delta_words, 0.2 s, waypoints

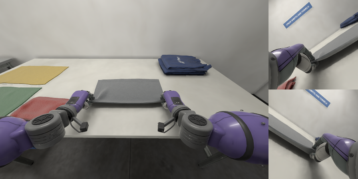R 148 346 310, 0 83 56, 0 -56 83, 0, tips 16 43 123, 21 57 125, 4 56 125, -12 53 122. L -220 345 310, 0 83 55, 0 55 -83, 0, tips 14 -44 121, 21 -57 125, 4 -58 125, -13 -53 122. Base. Head 0 40. Camera 1170, 0 64 76, 100 0 0

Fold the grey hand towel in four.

R right 2 up 1 near 2 tipnear 1 open 22t498486502i500505501m500508501r500510500 L left 4 near 2 tipnear 2 open 23t501517503i500493500m500495500r500490500 B500500500 E500500
